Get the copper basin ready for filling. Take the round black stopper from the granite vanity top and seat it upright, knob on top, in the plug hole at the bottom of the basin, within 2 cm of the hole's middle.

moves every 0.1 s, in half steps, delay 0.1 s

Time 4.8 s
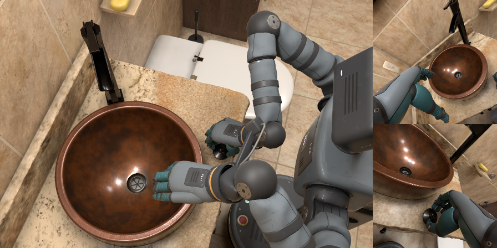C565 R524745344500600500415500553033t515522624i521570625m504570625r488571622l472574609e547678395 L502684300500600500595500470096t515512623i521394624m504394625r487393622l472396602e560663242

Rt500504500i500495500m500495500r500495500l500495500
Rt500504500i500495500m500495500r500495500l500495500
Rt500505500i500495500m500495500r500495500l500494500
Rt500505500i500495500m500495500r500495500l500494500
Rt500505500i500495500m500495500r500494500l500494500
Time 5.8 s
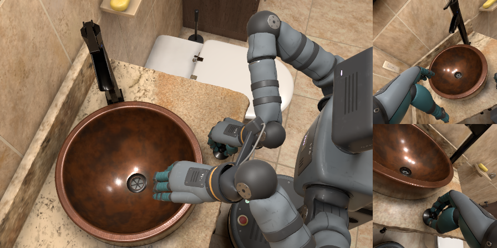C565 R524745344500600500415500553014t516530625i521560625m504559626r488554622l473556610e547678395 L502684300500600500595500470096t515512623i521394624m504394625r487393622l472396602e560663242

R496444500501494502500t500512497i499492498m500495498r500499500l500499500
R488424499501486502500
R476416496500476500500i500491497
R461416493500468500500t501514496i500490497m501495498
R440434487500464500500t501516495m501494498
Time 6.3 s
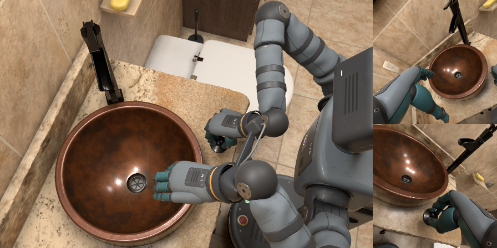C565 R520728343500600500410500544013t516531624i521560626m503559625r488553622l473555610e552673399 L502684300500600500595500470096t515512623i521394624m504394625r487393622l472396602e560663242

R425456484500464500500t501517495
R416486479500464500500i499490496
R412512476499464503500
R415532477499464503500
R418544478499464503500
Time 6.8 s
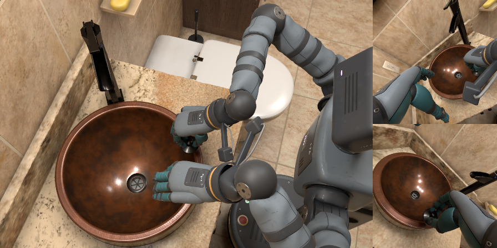C565 R499719338501600500401501511012t516532624i522559626m504559626r488553622l473555610e549677398 L502684300500600500595500470096t515512623i521394624m504394625r487393622l472396602e560663242

R423554480499466503500
R428560480499464503500
R430564481501464502500
R435568481500466500500
R440574483498464501500
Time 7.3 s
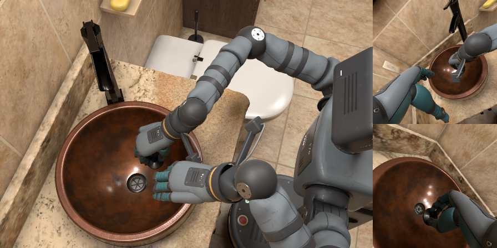C565 R477734332500600501403501477012t516532624i522559625m504559626r488553622l473555610e541691393 L502684300500600500595500470096t515512623i521394624m504394625r487393622l472396602e560663242

R447576484499466503500
R461568488499478503500
R475560490499490503500
R488544495
R497528499
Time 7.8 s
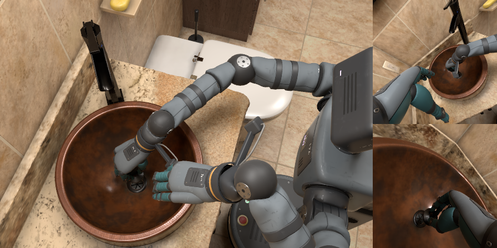C565 R463753329500600500411500454012t516532624i522559625m504559626r488553622l473555610e536706383 L502684300500600500595500470096t515512623i521394624m504394625r487393622l472396602e560663242

R503512501
R504504500
hold
hold
hold
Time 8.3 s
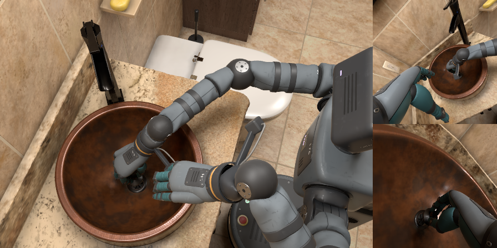C565 R462757328500600500411500454012t516532624i522559625m504559626r488553622l473555610e536708382 L502684300500600500595500470096t515512623i521394624m504394625r487393622l472396602e560663242

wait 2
R504498500
hold
R504498500500498500500
hold
Rt501516495m500493497
R504506503
R505520502
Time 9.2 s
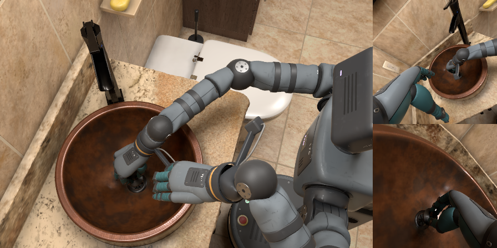C565 R462757328500600500411500453012t516532624i522559625m504559626r488553622l473555610e536708382 L502684300500600500595500470096t515512623i521394624m504394625r487393622l472396602e560663242

R505530502
R504534503
R504532503
R505524502500500500500
R504518500
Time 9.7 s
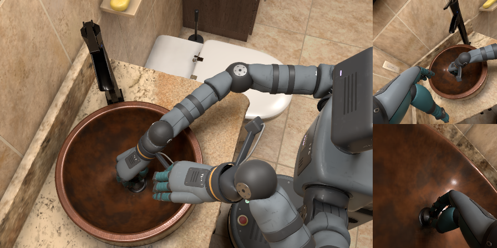C565 R463765328500600500411500454012t516532624i522559625m504559626r488553622l473555610e536712382 L502684300500600500595500470096t515512623i521394624m504394625r487393622l472396602e560663242

R503516501
R503510501
R504504503
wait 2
Rt500508498i499495499m501497499
R505500502t500501500i500500501m500500501
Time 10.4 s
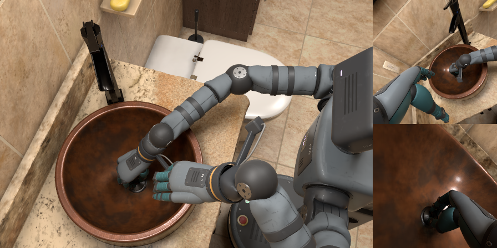C565 R463768328500600500411500453012t516532624i522559625m504558625r488553622l473555610e536714382 L502684300500600500595500470096t515512623i521394624m504394625r487393622l472396602e560663242

Rt500499500i500501500m500501500r500501500l500501500
Rt500498500i500501499m500501499r500502500l500502500
Rt500498500i500502499m500502499r500503500l500503500
Rt500497500i500503500m500503500r500504500l500504500
Rt500491500i500509500m500510500r500509499l499512500
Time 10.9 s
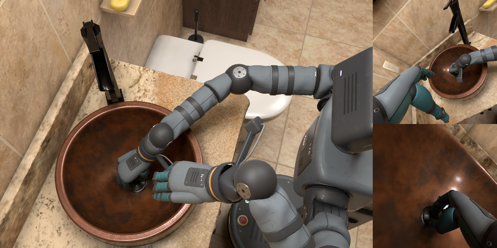C565 R463768328500600500411500454017t516530624i522562625m504561625r488556622l473558610e536714382 L502684300500600500595500470096t515512623i521394624m504394625r487393622l472396602e560663242

R503498501t500484500i500513500m500514500r500520500l500514500
R503490501t499481499i499519500m500513500r500522500l500517500
R504476503t499487500i499518500m500515500r500516500l499518500
R507456505t500494500i499509500r500510500l500513499
R511438508i500502500l501508499
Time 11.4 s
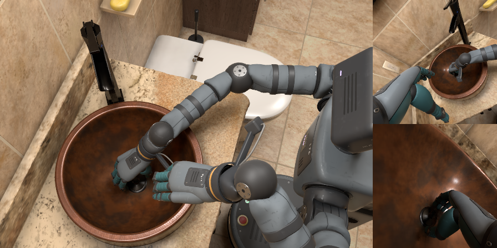C565 R463765328500600500411500454058t515509624i521585626m504581625r488581622l472582610e536713383 L502684300500600500595500470096t515512623i521394624m504394625r487393622l472396602e560663242

R519424515r500503500
R529416522i500499500l500501500
R534414528
R536414531
R534416528
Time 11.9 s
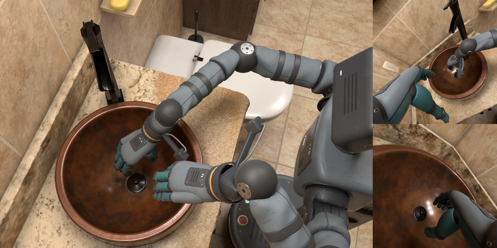C565 R469743334500600500411500454061t515509624i521585626m504585625r487585622l472587609e538702391 L502684300500600500595500470096t515512623i521394624m504394625r487393622l472396602e560663242

R530420525
R526434521
R521448516
R515464513
R511476508
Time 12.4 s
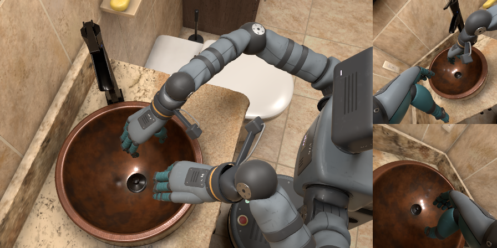C565 R475725339500600500411500454060t515509624i521585626m504585625r487585622l472587609e542692398 L502684300500600500595500470096t515512623i521394624m504394625r487393622l472396602e560663242

hold
R504498503
hold
hold
hold
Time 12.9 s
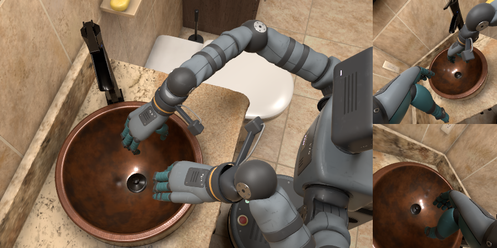C565 R476723340500600500411500454060t515509624i521585626m504585625r487585622l472587609e543690399 L502684300500600500595500470096t515512623i521394624m504394625r487393622l472396602e560663242

hold
hold
hold
hold
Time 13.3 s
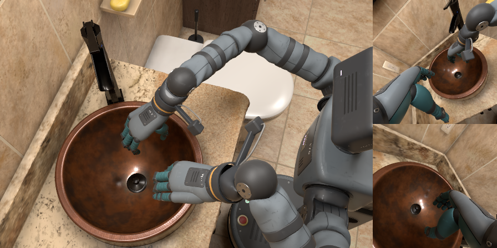C565 R476723340500600500411500454060t515509624i521585626m504585625r487585622l472587609e543690399 L502684300500600500595500470096t515512623i521394624m504394625r487393622l472396602e560663242

hold
hold
hold
hold
hold
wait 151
done
